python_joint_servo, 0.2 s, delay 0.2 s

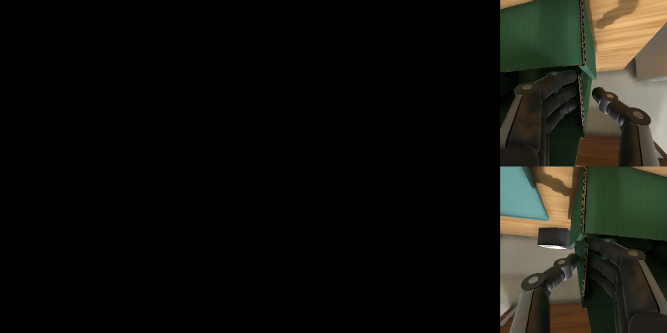R joints 88 76 -123 132 4 -43 -10, 554 -252 116, 82 19 -53, -29 95 -11, 5, tips 0 -14 144, 23 12 147, 0 9 146, -23 8 145. L joints 110 -11 -130 117 -76 -52 123, 541 -24 119, 84 -11 -53, 20 97 11, 20, tips 0 21 145, 23 -18 146, 0 -17 146, -23 -16 146. Torso joints 706. Base. Camera 327 171 522, 28 -72 -63, -88 -45 13
right.servo_j([1.533, 1.319, -2.148, 2.299, 0.075, -0.751, -0.178])
right.gripper.move(0.005)
right.move_thumb(0.000, -0.014, 0.144)
right.move_index(0.023, 0.012, 0.147)
right.move_middle(0.000, 0.009, 0.146)
right.move_ring(-0.023, 0.008, 0.145)
left.servo_j([1.912, -0.198, -2.273, 2.046, -1.324, -0.902, 2.143])
left.gripper.move(0.020)
left.move_thumb(0.000, 0.021, 0.145)
left.move_index(0.023, -0.018, 0.146)
left.move_middle(0.000, -0.017, 0.146)
left.move_ring(-0.023, -0.016, 0.146)
torso.move(0.706)
base.move(0.000, 0.000, 0.000)

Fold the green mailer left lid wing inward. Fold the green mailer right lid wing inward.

right.servo_j([1.534, 1.318, -2.149, 2.296, 0.069, -0.747, -0.177])
right.gripper.move(0.031)
right.move_thumb(0.000, -0.024, 0.145)
right.move_index(0.023, 0.024, 0.146)
right.move_middle(0.000, 0.023, 0.147)
right.move_ring(-0.023, 0.022, 0.146)
left.servo_j([1.912, -0.198, -2.273, 2.045, -1.324, -0.899, 2.139])
left.gripper.move(0.030)
left.move_thumb(0.000, 0.026, 0.145)
left.move_index(0.023, -0.023, 0.147)
left.move_middle(0.000, -0.024, 0.146)
left.move_ring(-0.023, -0.022, 0.146)
